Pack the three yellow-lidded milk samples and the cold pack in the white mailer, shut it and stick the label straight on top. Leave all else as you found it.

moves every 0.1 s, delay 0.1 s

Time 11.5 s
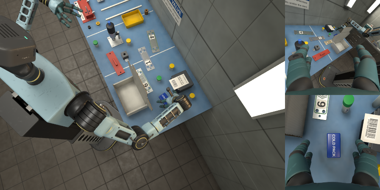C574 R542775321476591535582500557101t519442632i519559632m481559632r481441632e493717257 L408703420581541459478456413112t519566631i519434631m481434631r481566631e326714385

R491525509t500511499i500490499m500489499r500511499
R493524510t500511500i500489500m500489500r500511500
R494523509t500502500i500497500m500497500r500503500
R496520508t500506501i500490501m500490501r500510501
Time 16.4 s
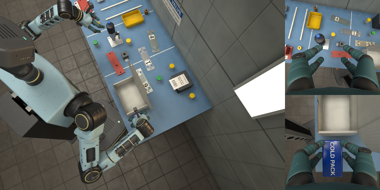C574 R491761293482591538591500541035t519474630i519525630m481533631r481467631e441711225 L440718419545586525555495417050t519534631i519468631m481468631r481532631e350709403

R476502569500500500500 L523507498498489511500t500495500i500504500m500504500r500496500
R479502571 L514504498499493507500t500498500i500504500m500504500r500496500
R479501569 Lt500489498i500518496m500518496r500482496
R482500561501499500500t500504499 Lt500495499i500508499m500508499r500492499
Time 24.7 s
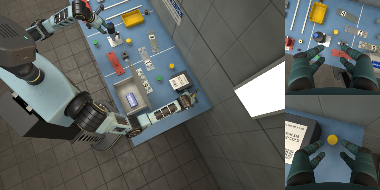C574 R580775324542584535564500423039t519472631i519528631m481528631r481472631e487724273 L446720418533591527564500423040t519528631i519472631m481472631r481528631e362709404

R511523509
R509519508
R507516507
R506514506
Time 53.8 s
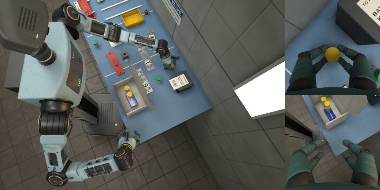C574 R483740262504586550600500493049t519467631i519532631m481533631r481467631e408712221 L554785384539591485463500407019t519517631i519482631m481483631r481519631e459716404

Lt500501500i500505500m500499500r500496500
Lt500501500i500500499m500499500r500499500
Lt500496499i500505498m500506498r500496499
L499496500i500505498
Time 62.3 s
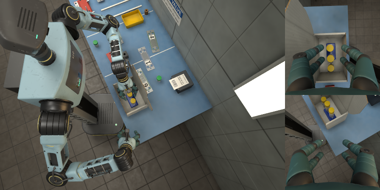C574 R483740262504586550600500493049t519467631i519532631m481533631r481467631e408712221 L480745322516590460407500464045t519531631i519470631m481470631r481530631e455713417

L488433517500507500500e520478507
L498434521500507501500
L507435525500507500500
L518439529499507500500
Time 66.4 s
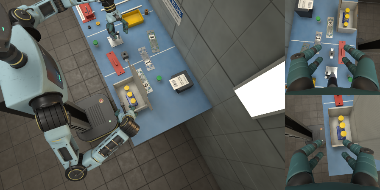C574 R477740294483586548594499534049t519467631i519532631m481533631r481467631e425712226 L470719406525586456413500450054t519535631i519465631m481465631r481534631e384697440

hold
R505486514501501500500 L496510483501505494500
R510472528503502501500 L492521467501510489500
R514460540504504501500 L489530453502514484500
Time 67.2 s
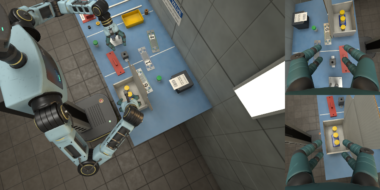C574 R484725310484584552596500530049t519467631i519532631m481533631r481467631e445711234 L466731389535582454408521467054t519535631i519465631m481465631r481534631e376705437

R517455546506504502500e546486530 L492528456504515481500
R518457547506504501500 L494525461505514481500
R518460549506505501500 L497524465505514481500
R520467553506505501500 L499522470505514481500
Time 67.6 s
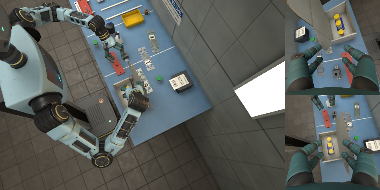C574 R490711324485581557597500526049t519467631i519532631m481533631r481467631e459707244 L464740375544576451410541484054t519535631i519465631m481465631r481534631e371710433

R522477556507505501500 L501520473505514481500
R524492557507504501500 L503518478505514481500
R525507556508504501500 L505517481505513481500
R524523552507504501500 L507515486506513481500
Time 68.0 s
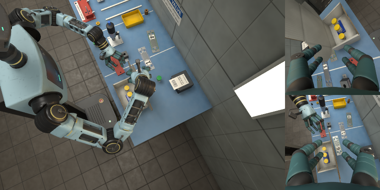C574 R498704342486576563598500521049t519467631i519532631m481533631r481467631e467706259 L465747366551568448420560500054t519535631i519465631m481465631r481534631e369713430

R523534546507503501500 L508513489505513481500
R518537537505503500500 L510512491506513480500
R514534527504502500500 L511511492505512480500
R508523516 L511511492506512480500
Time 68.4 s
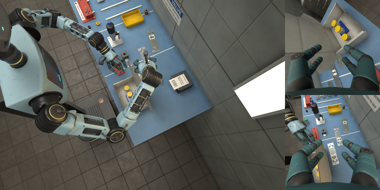C574 R506714356487572568598501518049t519467631i519532631m481533631r481467631e467708268 L469751362557560443436575514054t519535631i519465631m481465631r481534631e370715429

L511511493506512480500
R500505502 L511511492506511480500
L511512492506510480500
L511511493507510479500
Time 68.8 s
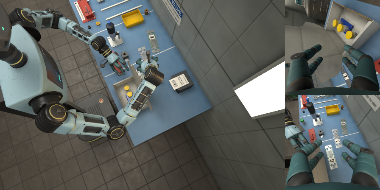C574 R507719359488571569598500517049t519467631i519532631m481533631r481467631e467709269 L473755360562550439457586526054t519535631i519465631m481465631r481534631e372715428

L511511493507509479500
L510510495507507482500
L508508496506505485500
hold
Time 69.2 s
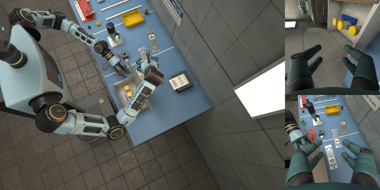C574 R508719359488571569599500517049t519467631i519532631m481533631r481467631e467709269 L477758357565540436479591535054t519535631i519465631m481465631r481534631e375716427

L501502498502502495500
hold
hold
hold
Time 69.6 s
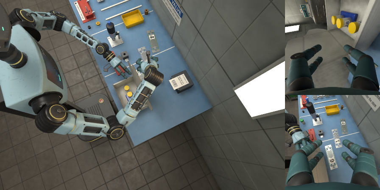C574 R507719359488571569599500517049t519467631i519532631m481533631r481467631e466709269 L477759357566538435485591538054t519535631i519465631m481465631r481534631e375717426

hold
R491499496 L502506500
R483499491501501499500 L504513501500501500500
R477499488501501498500 L504515501
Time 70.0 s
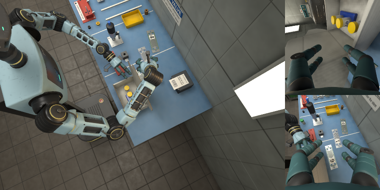C574 R506719359488571569599500517049t519467631i519532631m481533631r481467631e466710267 L478761357566538435486591538054t519535631i519465631m481465631r481534631e376718425

R474499487502500497500 L502512500
R472499486503500495500 L500507500
R469500485504500492500 L499505500
R466503484505500489500
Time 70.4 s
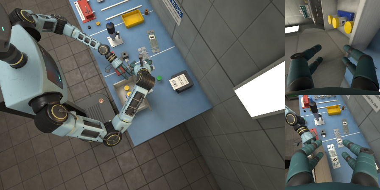C574 R497718354493569572599494516049t519467631i519532631m481533631r481467631e460714259 L479764357566537435486591538052t519533631i519465631m481465631r481534631e376719422

R465506484506499487500
R464511484507499485500 Lt500503500
R466516484508499484500 Lt500504500m500501500
R468520486508499482500r500497501 Lt500505500
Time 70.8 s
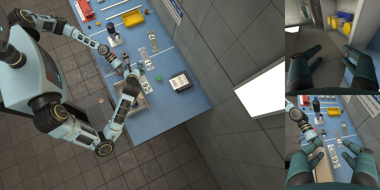C574 R486721349503565576596477515049t519467631i519532631m481533631r481469631e450717247 L478764357566537434486591538051t518532631i519465631m481465631r481534631e376720422

R471523487509499481500r500496501
R475526489510499480500r500495501 Lt500506501
R480528491510500480500r500494501
R486529494509500481500r500492501 Lt501507501
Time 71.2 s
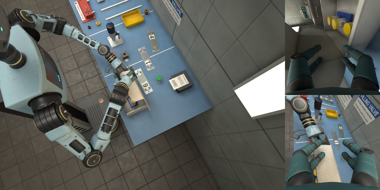C574 R479728346516554583589456512049t519467631i519533631m481533631r481472631e435718236 L478764357565537434487591539051t518532631i519465631m481465631r481534631e376720422

R491527496508500483500r500490501
R496521498505500488500r500489501 Lt501507500
Rr500488501 Lt500508500
Rr500489500 Lt500508500
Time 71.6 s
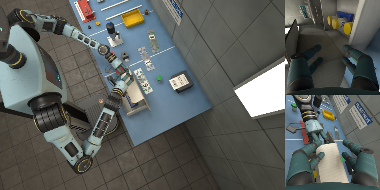C574 R476734345523545586581442508049t519467631i519533631m481533631r481468631e426717232 L479764357566537434486591538051t519533631i519465631m481465631r481534631e376720422

hold
Lt500508500
Lt500509500
R502498501499500502500 Lm500500499
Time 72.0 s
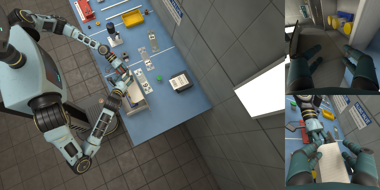C574 R476735345524545586581442508049t519467631i519533631m481533631r481464631e426717232 L479764357566538435486591538052t519533631i519465631m481465631r481534631e376720422

R507486504496500508500r500497500 L500501501
R515472507493500515500 L498498502t499510500
R525461511490500520500r500499501 L492492506
R534459509490500520500r500500501 L486486513500499500500
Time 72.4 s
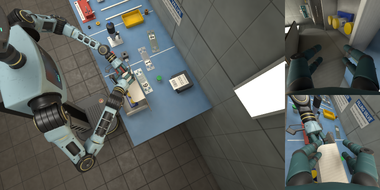C574 R480728346517553583588453511049t519467631i519532631m481533631r481462631e435718236 L478763357566538435486591538055t518537631i519465631m481465630r481534631e375719423

R541467496490501514500r500502501 L479484522498495502500t500506501m500500501e479482525
R545480478492502506500r500503500 L476486528497491504500t500498500
R546493461493503499500r500504499 L477489526494486507500t500496500
R546502451494504494500r500504499e501485481 L482491520492483509500t500496500i500501500
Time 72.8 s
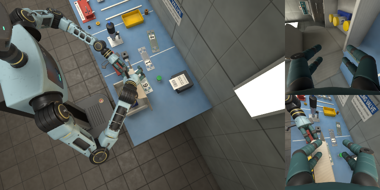C574 R494721342512563577593465514049t519467631i519533631m481533631r481464631e448714240 L472759366569539440479591534059t518540631i519465631m481465631r481534631e369713431

R546507447495504492500 L486492515491481509500t500495500
R547510446495504492500 L490493515490479509500t500495500m500501500r500499500
R547511446494504492500 L491495518490478509500t500498500i500504500m500504500r500496500
R546512446494504492500 L491496520490478509500t500499500i500501500m500501500r500499500
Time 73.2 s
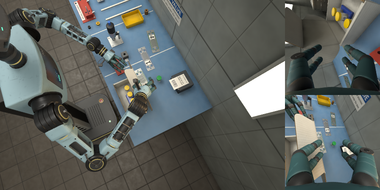C574 R510723325520565573590459513049t519467631i519533631m481533631r481467631e446710234 L469757371577541451463591518053t518535631i519466631m481466631r481534631e358716427

R545512446493504492500 L492496520490478510500t500498500
R543515446493505492500 L494495519490478510500
R539521446493507493500 L497495518490478510500
R532531448493511494500 L500495517490478510500
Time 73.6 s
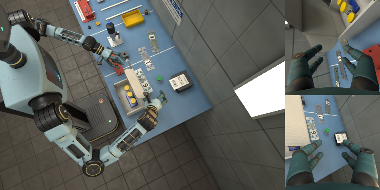C574 R524728307528568567587453512049t519467631i519533631m481533631r481467631e445706230 L467755378582545465451587498050t518534631i519467631m481467631r481533631e348722416

R521543451494515496500 L503494515489479510500
R509550458494518497500 L505493514489479510500
R499549468496517498500 L508493513489479510500
R494540478497515498500 L511493513489479511500
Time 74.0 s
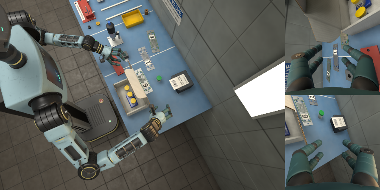C574 R530742293541571558587450500049t519467631i519533631m481533631r481467631e438708227 L469754382583552478444579476050t518533631i519467631m481467631r481533631e347728403

R494526488 L514493512489480511500
L517492511490480511500
R498504499499502500500 L518492510490480512500
L519491510490480512500
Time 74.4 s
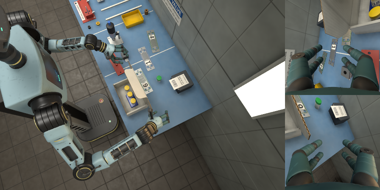C574 R528749290546571553586449493049t519467631i519533631m481533631r481467631e434710227 L474752386579560490442568455050t518533631i519467631m481467631r481533631e355732391

L519491510489480511500
L518491509490481510500
L515493508491483508500
L511494506493487506500
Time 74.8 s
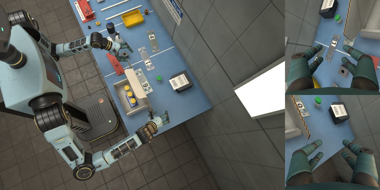C574 R528749290546571553586449493049t519467631i519533631m481533631r481467631e434710227 L480749389573569498446555436050t518533631i519467631m481467631r481533631e367733383

L506496504496492504500
hold
hold
hold
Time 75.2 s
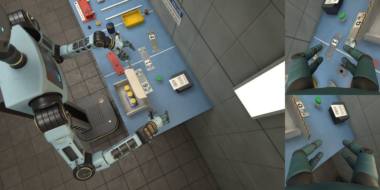C574 R528749290546571553586449493049t519467631i519533631m481533631r481467631e434710227 L482748390570571501449551430050t518533631i519467631m481467631r481533631e371733381

hold
hold
L499500500
R498499501
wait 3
R495499506499500501500 L502500495499500501500
R492499511 L503500489
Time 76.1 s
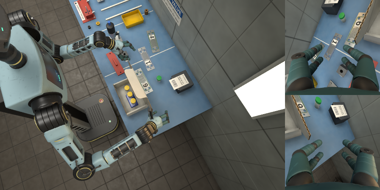C574 R528749290546571553586449493049t519467631i519533631m481533631r481467631e434710227 L482749390570571501449551431050t518533631i519467631m481467631r481533631e371733381

R486499510 L499500485
R480500505 L491499483500500501500
R473500500 L483499481
R467500500 L479499477
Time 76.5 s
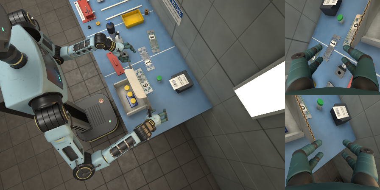C574 R524749292546572552586450494047t518469631i519533631m481533631r481467631e431710226 L482749386569572501448550430048t518531631i519467631m481467631r481533631e370733378

R463500505t500496501 L480499471t501503500
R462500512501501501500t501493501 L484500465t501506501
R466500517t501493501 L490501464t502506501
R470501521500500501500 L496501464499501500500t502505501
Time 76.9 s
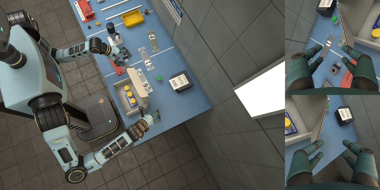C574 R513749293546572552586450494048t518468631i519533631m481533631r481467631e423710224 L475749377569573500448550431048t518531631i519467631m481467631r481533631e365733374

R476500524500494500500t501496500 L503500467499506500500t501504500
R481499526500488500500 L508498471500512500500t501503500
R490497524500482500500t500499500 L512497480500518500500
R498495521500478500500 L513496488500522500500t500501500
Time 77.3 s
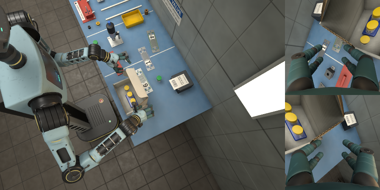C574 R506749301542572555587450500052t519464631i519533631m481533631r481467631e423710224 L476749366568573495443550435052t519535631i519467631m481467631r481533631e367733372

R503495516500476500500 L514495494500524500500t500499500
R505494514500475500500t500501500 L513495497500525500500
R504495514500474500500 L513495497499525500500
R503494514500474500500t500502500 L512495496499526500500t500499500
